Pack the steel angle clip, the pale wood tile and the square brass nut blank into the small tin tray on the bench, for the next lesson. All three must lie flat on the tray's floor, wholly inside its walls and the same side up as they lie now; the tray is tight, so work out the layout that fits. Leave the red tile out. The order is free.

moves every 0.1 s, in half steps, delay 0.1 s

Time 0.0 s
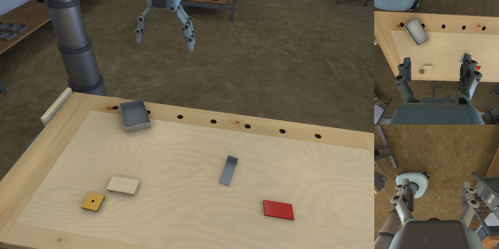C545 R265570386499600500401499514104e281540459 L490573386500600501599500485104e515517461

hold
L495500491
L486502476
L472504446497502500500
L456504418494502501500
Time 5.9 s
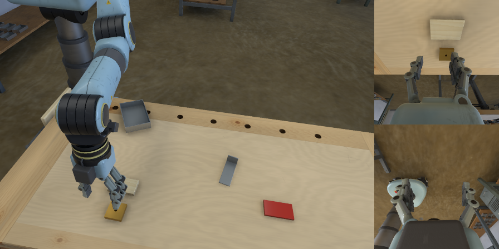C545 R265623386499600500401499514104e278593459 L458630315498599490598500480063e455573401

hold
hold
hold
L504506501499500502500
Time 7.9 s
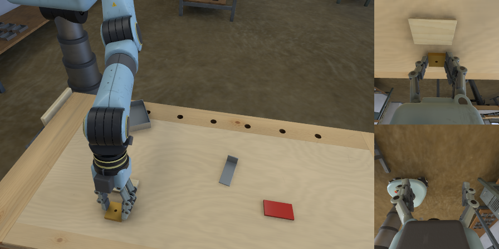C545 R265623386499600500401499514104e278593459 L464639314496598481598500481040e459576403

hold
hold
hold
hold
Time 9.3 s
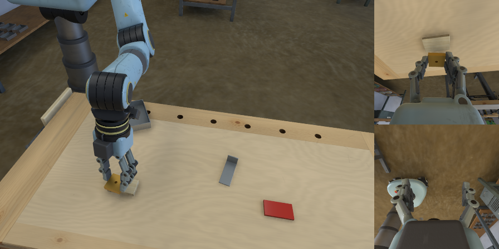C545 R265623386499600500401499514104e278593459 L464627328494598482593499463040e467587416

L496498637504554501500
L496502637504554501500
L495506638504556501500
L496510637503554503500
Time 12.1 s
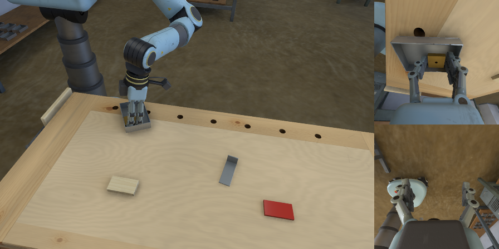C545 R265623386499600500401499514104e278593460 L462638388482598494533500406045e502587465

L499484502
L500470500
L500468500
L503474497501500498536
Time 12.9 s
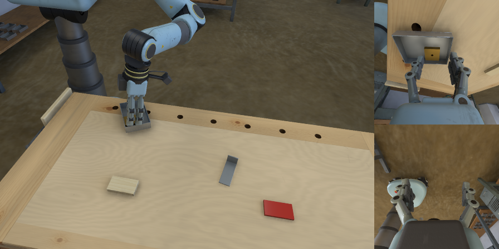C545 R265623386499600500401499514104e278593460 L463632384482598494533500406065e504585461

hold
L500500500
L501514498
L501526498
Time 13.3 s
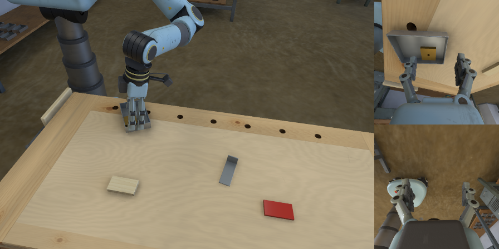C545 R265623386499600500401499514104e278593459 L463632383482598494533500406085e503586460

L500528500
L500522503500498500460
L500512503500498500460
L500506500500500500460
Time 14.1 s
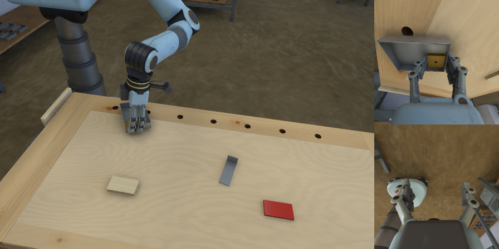C545 R265623386499600500401499514104e278593460 L464638383482598494534500406042e500589461

hold
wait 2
L500498500500500500508
hold
hold
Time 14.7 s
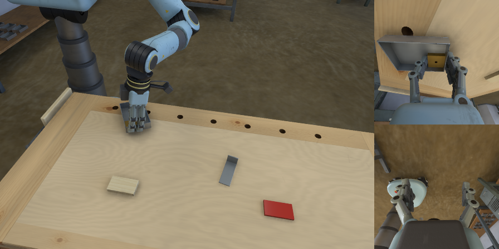C545 R265623386499600500401499514104e278593459 L464638383482598494534500406045e500589461

hold
L500494500
L500482500
L499472502
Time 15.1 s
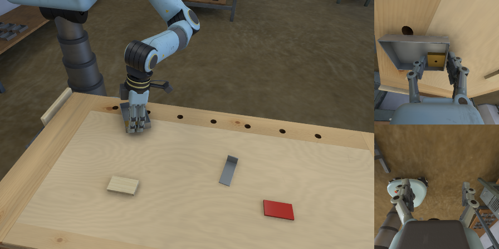C545 R265623386499600500401499514104e278593460 L464637383482598494534500406050e500589461

L500466503
L501468493498504499500
L501472477498508496500
L502480450499512492512
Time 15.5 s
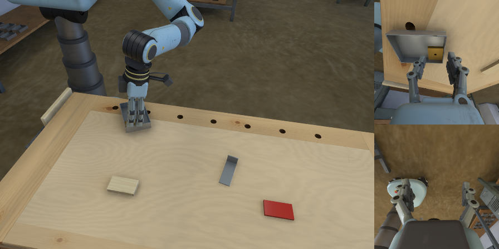C545 R265623386499600500401499514104e278593459 L464630382483598493532499405050e503586459

L504486420499520486500
L504490397498526483500
L504492384500528482500
L503496380499530479500
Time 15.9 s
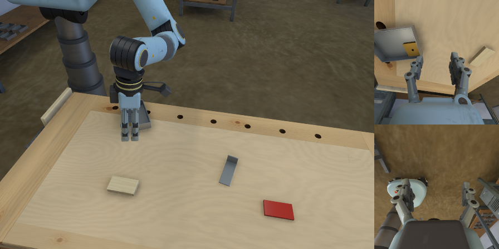C545 R265623386499600500401499514104e278593460 L464628363491600495516497401062e488594444

L501502379501532477500
L502506385501530480500
L501508398501528483500
L502510422500522484500
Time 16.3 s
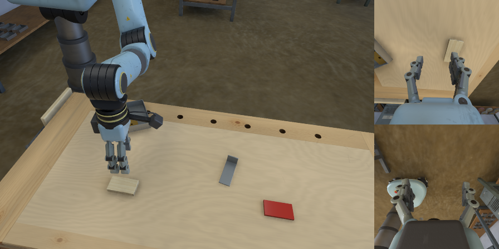C545 R265623386499600500401499514104e278593460 L465629338504600499493499400062e466590419

L502510447499514489500
L501506470498508493500
L502502488
hold
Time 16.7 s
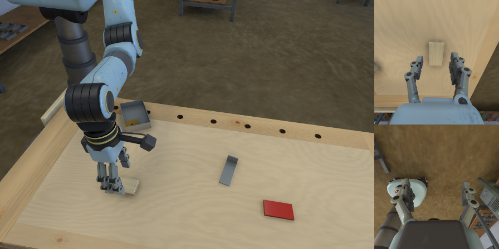C545 R265623386499600500401499514104e278593460 L465630328510599499483501401062e458582408

hold
hold
hold
L501502498
hold
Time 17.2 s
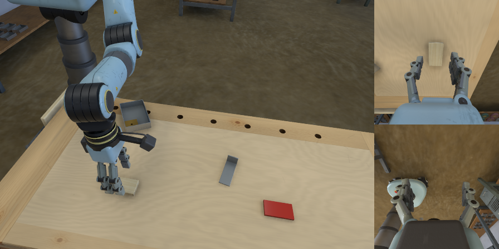C545 R265623386499600500401499514104e278593460 L465630328510599498483500401062e458582408

hold
hold
L500512503
L499524504
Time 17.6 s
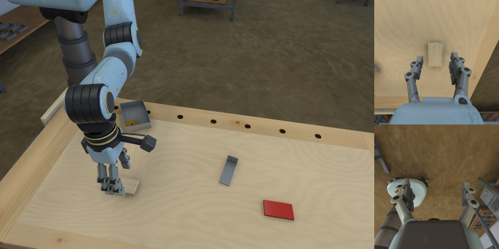C545 R265623386499600500401499514104e278593459 L465631328510599498483500401062e458582408

L499530504500502500500
L500526503
L500520503
L500512500
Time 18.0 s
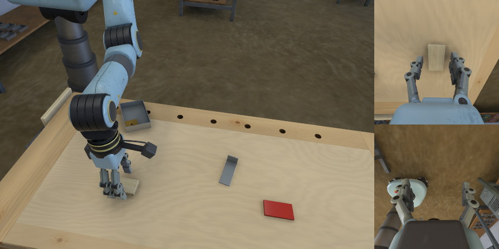C545 R265623386499600500401499514104e278593459 L465637329510599498482500402062e457583409

L500506500
L499502502500500500474
hold
L499500502
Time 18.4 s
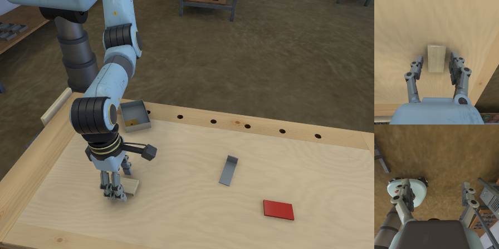C545 R265623386499600500401499514104e278593460 L465638329510599498482500402059e457584409

hold
hold
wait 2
L500500500500500500495
hold
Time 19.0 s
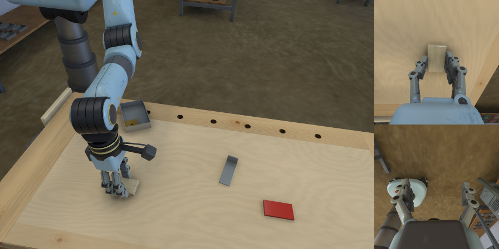C545 R265623386499600500401499514104e278593460 L465639329510599498482500402040e457584409

hold
L499486502
L499470504
L500458518497508500500
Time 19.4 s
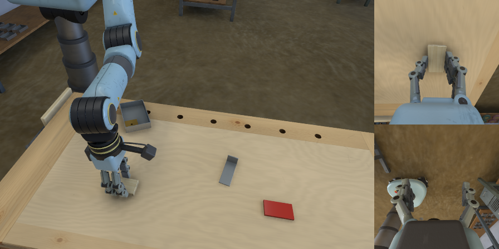C545 R265623386499600500401499514104e278593460 L464638329510599498482500402040e457584409

L499456536496516499500
L498460566493528499500
L496468593491540498500
L492480613493550496500
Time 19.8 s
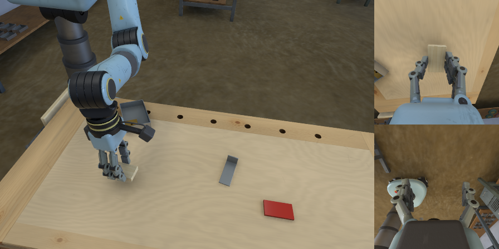C545 R265623386499600500401499514104e278593459 L464628336510599492471496405040e462590418

L493488621497554495500
L492496626499554494500
L492502626504554495500
L492508626508554496500
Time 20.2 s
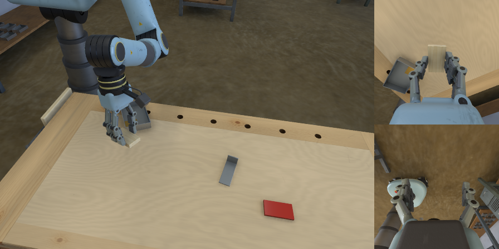C545 R265623386499600500401499514104e278593459 L463625362510598483437493423040e476600442

L492512623511554496500
L492516613513548500500
L494516596513540500500
L497514570510530500500
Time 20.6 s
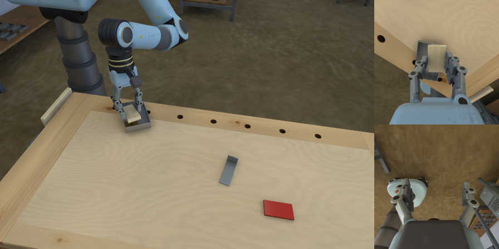C545 R265623386499600500401499514104e278593459 L462627387506599485412498452040e492595463

L497512544507520501500
L498506522
L499502507502502501500
hold
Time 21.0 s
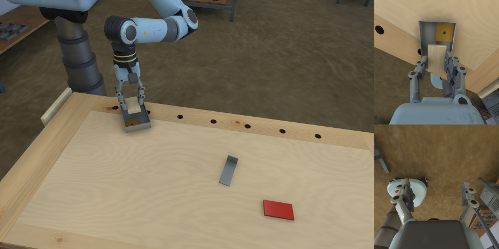C545 R265623386499600500401499514104e278593459 L461630398504599489406500466040e499591470

hold
L503500497
L504504495
L503512497
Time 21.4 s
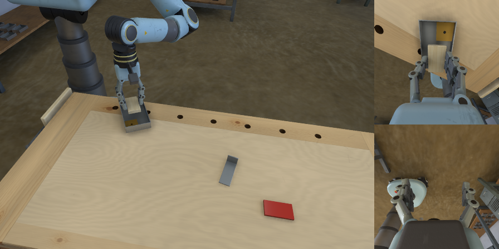C545 R265623386499600500401499514104e278593459 L461630398503599490406500466040e499590470

L500520500
L500526500
L500526500
L500522500
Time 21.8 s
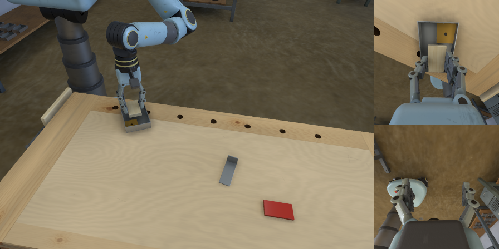C545 R265623386499600500401499514104e278593460 L461634398503599490406500466040e497592472

L500514500
L500508500
L500502500500500500510
L500502500500500500503
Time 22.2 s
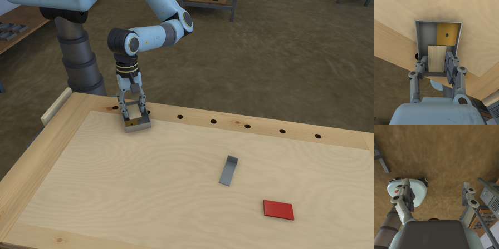C545 R265623386499600500401499514104e278593459 L461638398503599490406500466040e495594473

L500498500
L502486501
L500474503
L499470502
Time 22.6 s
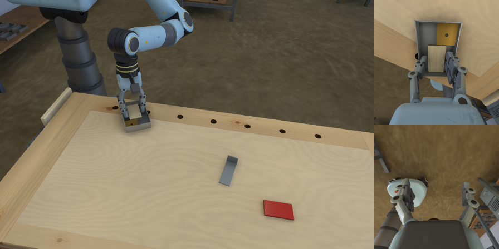C545 R265623386499600500401499514104e278593460 L462637398503599490406500466043e495594473

L496476499501500498529
L482488493
L472496490500500500534
L479498493
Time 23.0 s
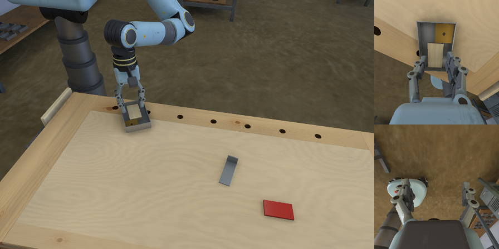C545 R265623386499600500401499514104e278593459 L460632397504599490406500466051e494595470

hold
L500500500
L500502500
L500514500
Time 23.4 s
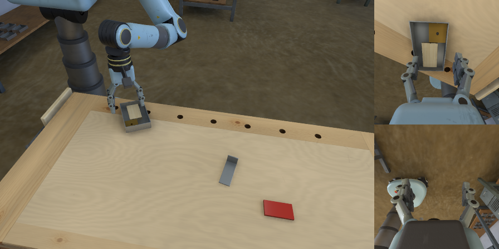C545 R265623386499600500401499514104e278593459 L457632396504599490406500466077e489598470

L500524500
L500526500
L500522500500500500464
L500514500
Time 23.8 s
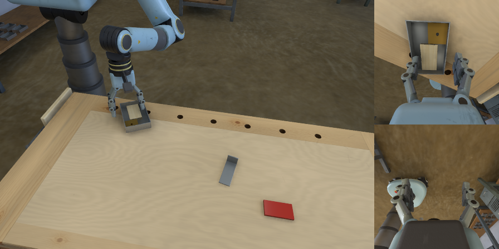C545 R265623386499600500401499514104e278593460 L457636396504599490406500466077e487600471

hold
hold
L500500500
hold
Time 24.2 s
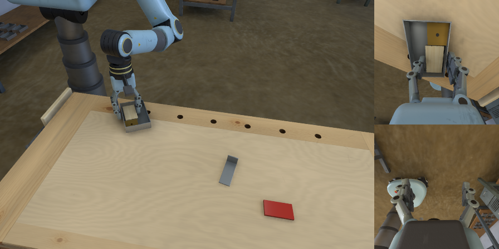C545 R265623386499600500401499514104e278593459 L457638396504599490406500466043e486600472

hold
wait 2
L500500500500500500508
hold
hold
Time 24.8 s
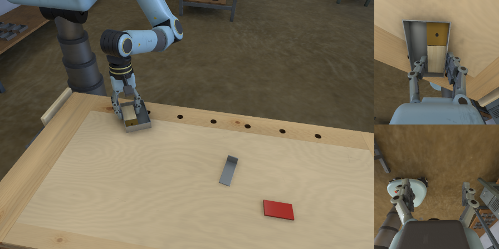C545 R265623386499600500401499514104e278593460 L457638396504599490406500466049e486600472

hold
L500492500
L502482501
L502472501
L499468502
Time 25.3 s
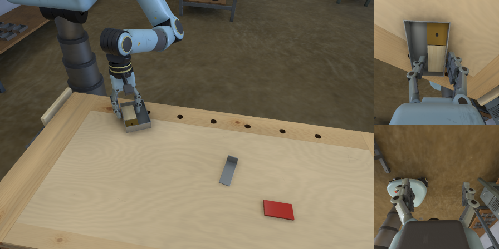C545 R265623386499600500401499514104e278593460 L457636396504599490406500466050e487600472

L507470495500498500500
L523476488502492501500
L550482474502486504482
L577486457502478504500
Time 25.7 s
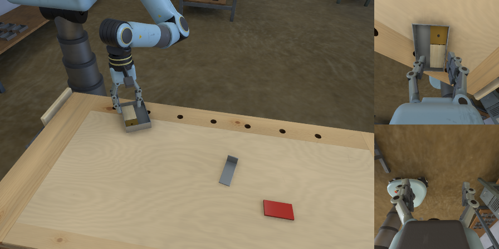C545 R265623386499600500401499514104e278593460 L459630395504599491407500464050e493595468

L598488444502470504500
L611490438503466505500
L616492435505464504500
L618494432503464503500
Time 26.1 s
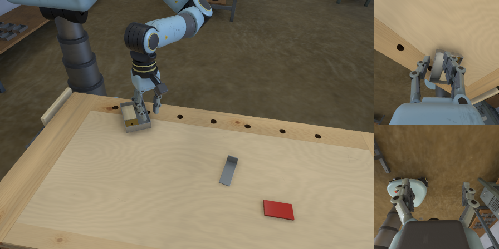C545 R265623386499600500401499514104e278593460 L479628384502600493416498445032e511576460

L620496430500464503500
L621498431502464501500
L621502431502464501500
L620506433503464500500
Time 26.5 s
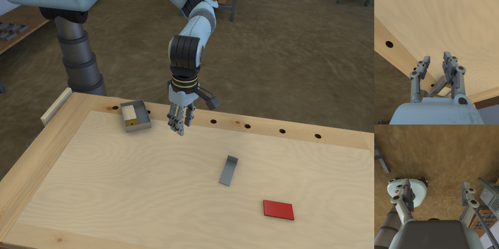C545 R265623386499600500401499514104e278593460 L506627369500600497435498424032e512571450

L613506438501466498500
L601508443501470498500
L578510455501476498500
L550508471503484497500
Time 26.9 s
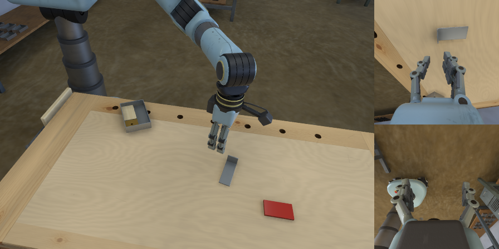C545 R265623386499600500401499514104e278593460 L530628355498600499456498410032e504570430

L526506485501492496500
hold
hold
hold
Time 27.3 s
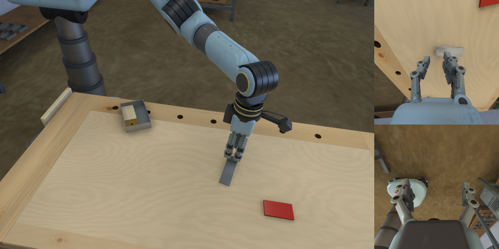C545 R265623386499600500401499514104e278593460 L537629351499600500463500407032e499565421

hold
hold
hold
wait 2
L496510502
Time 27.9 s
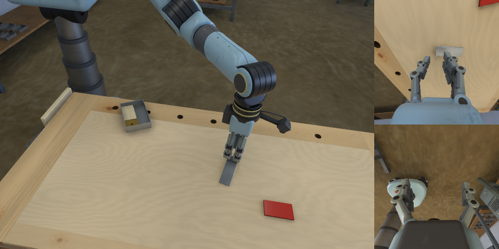C545 R265623386499600500401499514104e278593460 L537629351500600500463500407032e499566421

L493520502500502500500
L495522503
L497520503
L499516502
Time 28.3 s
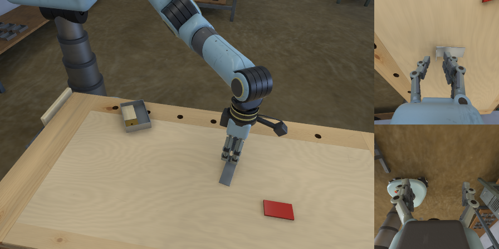C545 R265623386499600500401499514104e278593459 L536633352500600500462500407032e499567421

L500510500
L498504499
L500502500500500500468
hold
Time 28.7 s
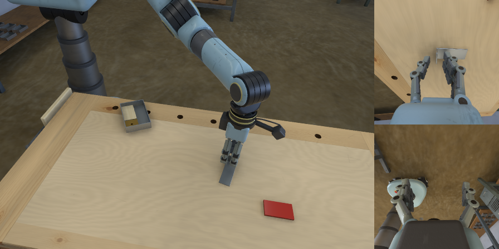C545 R265623386499600500401499514104e278593459 L536636352500600500462500407032e498568421

L503498500
hold
hold
hold
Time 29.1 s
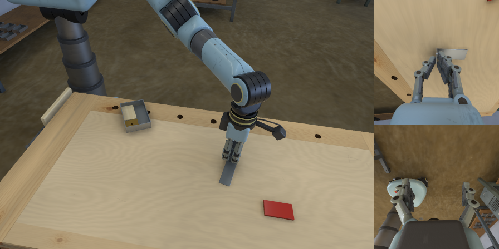C545 R265623386499600500401499514104e278593460 L536636352500600500462500407004e498567420

hold
hold
L500486500
L497472503
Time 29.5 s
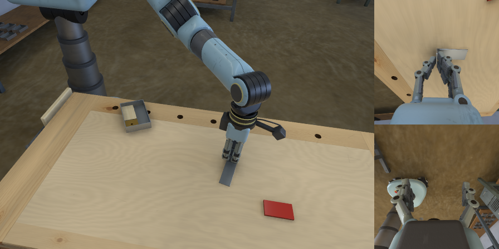C545 R265623386499600500401499514104e278593460 L536636352500600500462500407003e498567420

L485460511500496500500
L468456523500490500500
L441460540500484500500
L416470558500478503500
